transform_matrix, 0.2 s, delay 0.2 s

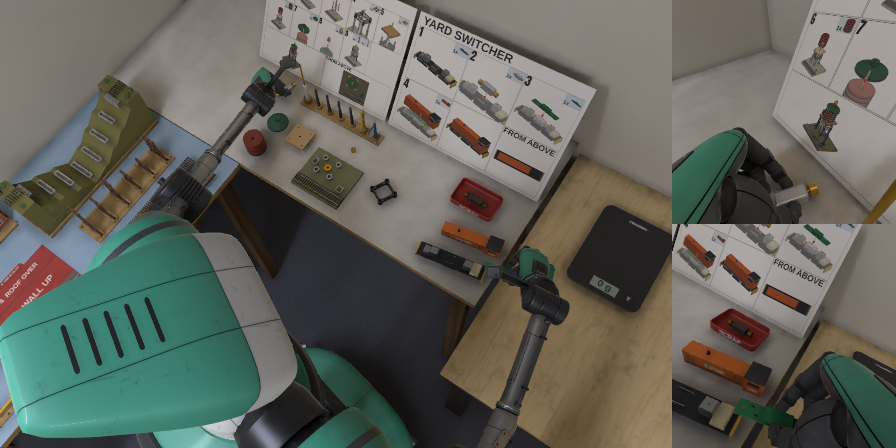R 557 -122 80, -12 32 -94, 94 35 0, 3, tips 14 35 124, 16 59 125, 6 46 62, -10 43 56, -22 41 51. L 553 630 34, 50 -5 -86, -9 -100 0, 4, tips 15 -32 124, 16 -59 125, 6 -43 71, -10 -40 63, -21 -39 57. Base. Camera 80 -299 1349, 21 37 -90, 73 -67 -11
right matrix: -0.326 0.937 -0.121 0.557 0.881 0.348 0.320 -0.122 0.342 -0.002 -0.940 0.080; gripper: 0.003; thumb: 0.014 0.035 0.124; index: 0.016 0.059 0.125; middle: 0.006 0.046 0.062; ring: -0.010 0.043 0.056; little: -0.022 0.041 0.051
left matrix: 0.859 -0.094 0.503 0.553 -0.080 -0.996 -0.049 0.630 0.506 0.002 -0.863 0.034; gripper: 0.004; thumb: 0.015 -0.032 0.124; index: 0.016 -0.059 0.125; middle: 0.006 -0.043 0.071; ring: -0.010 -0.040 0.063; little: -0.021 -0.039 0.057
base: 0.000 0.000 0.000

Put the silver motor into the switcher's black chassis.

right matrix: -0.327 0.938 -0.120 0.556 0.881 0.348 0.320 -0.122 0.342 -0.001 -0.940 0.081; gripper: 0.000; thumb: 0.016 0.051 0.118; index: 0.018 0.045 0.120; little: -0.021 0.041 0.052
left matrix: 0.852 -0.150 0.501 0.498 -0.130 -0.989 -0.074 0.584 0.506 -0.002 -0.862 0.078; gripper: 0.000; thumb: 0.016 -0.043 0.121; index: 0.017 -0.050 0.122; middle: 0.006 -0.044 0.067; ring: -0.010 -0.040 0.058; little: -0.020 -0.040 0.054
